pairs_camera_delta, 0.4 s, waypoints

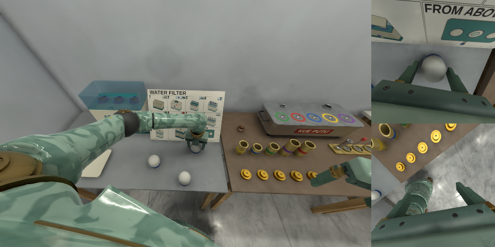R 421 183 331, 0 67 74, 91 30 -27, 110. L 58 129 701, 1 67 74, 98 16 -15, 69. Base. Head 24 48. Camera 639, 0 -67 -74

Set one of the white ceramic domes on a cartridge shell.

R: position x=+1 y=-1 z=+0 | L: position x=-2 y=-2 z=-3 rotation rx=-0.4 ry=-0.2 rz=-0.5 grip=-24 | base forward=+0 left=+1 turn_left=+0.0
